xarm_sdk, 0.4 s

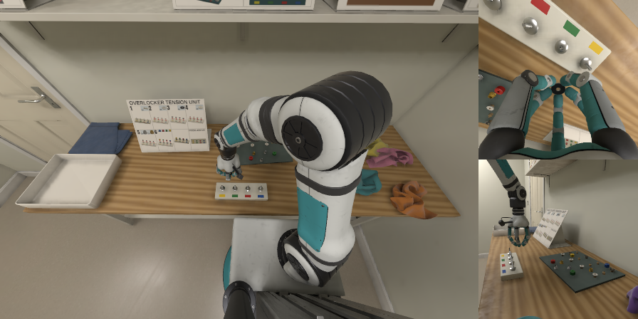R 399 255 98, 1 0 -100, 34 94 0, 23, tips 0 -20 146, 18 -6 146, 12 16 145, -11 16 146, -19 -6 146. Camera 13 192 782, 57 3 -82, 5 -100 0
arm.set_servo_cartesian([399.5, 255.4, 98.2, -179.9, 0.4, 159.9])
arm.set_gripper_position(126)
arm.move_thumb(0.0, -20.1, 145.7)
arm.move_index(18.3, -6.2, 146.0)
arm.move_middle(11.9, 15.7, 145.4)
arm.move_ring(-11.3, 15.6, 145.9)
arm.move_little(-18.5, -6.1, 145.6)

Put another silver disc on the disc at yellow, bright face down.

arm.set_servo_cartesian([349.5, 287.5, 91.1, -180.1, -0.1, 160.0])
arm.set_gripper_position(105)
arm.move_thumb(0.0, -18.9, 144.7)
arm.move_index(14.7, -5.1, 144.2)
arm.move_middle(11.4, 13.8, 145.2)
arm.move_ring(-10.3, 12.7, 144.7)
arm.move_little(-15.7, -5.1, 143.8)
